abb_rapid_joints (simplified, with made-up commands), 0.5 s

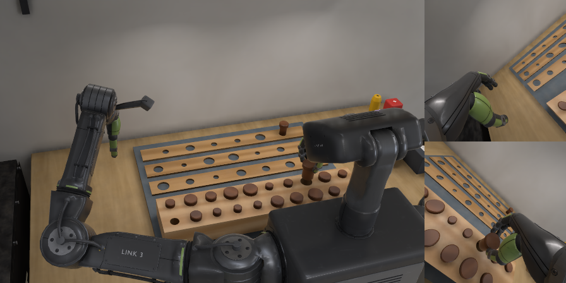R joints 95 51 -86 130 -120 82 -108, 439 -141 151, 3 0 -100, 99 14 3, 35, tips 15 21 124, 24 71 125, 6 71 125, -10 43 56, -22 41 51. L joints 87 69 -53 96 79 -88 18, 501 394 280, 3 0 -100, -100 9 -3, 71, tips 15 -4 124, 23 -89 125, 6 -90 125, -10 -40 66, -22 -39 59. Torso joints 402. Base. Camera -486 434 1035, 75 -23 -61, -27 -96 3
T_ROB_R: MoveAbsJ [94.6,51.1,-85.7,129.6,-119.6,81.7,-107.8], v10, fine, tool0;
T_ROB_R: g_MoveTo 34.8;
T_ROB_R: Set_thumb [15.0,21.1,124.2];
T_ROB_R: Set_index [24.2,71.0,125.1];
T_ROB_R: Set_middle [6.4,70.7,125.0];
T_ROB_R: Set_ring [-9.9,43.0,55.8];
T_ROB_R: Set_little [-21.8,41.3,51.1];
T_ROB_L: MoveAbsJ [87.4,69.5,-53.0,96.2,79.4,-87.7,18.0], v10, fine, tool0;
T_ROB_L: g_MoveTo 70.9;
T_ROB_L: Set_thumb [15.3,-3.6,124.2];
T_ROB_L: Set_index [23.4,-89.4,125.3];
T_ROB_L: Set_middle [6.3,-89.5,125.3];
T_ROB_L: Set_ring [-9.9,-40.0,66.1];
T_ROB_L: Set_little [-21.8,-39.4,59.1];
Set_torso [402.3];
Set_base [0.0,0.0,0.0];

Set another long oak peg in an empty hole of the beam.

T_ROB_R: MoveAbsJ [91.2,51.5,-87.8,129.6,-124.4,79.4,-107.1], v60, fine, tool0;
T_ROB_R: g_MoveTo 19.4;
T_ROB_R: Set_thumb [18.1,49.3,116.1];
T_ROB_R: Set_index [22.2,54.9,121.2];
T_ROB_R: Set_middle [6.2,56.5,120.0];
T_ROB_R: Set_ring [-10.0,42.5,55.9];
T_ROB_R: Set_little [-21.4,41.3,51.1];
T_ROB_L: g_MoveTo 71.0;
T_ROB_L: Set_thumb [15.2,-3.9,124.2];
T_ROB_L: Set_index [23.4,-89.6,125.3];
T_ROB_L: Set_middle [6.3,-89.7,125.3];
T_ROB_L: Set_ring [-10.0,-40.0,66.0];
T_ROB_L: Set_little [-21.6,-39.4,59.2];
Set_base [0.1,0.0,0.0];
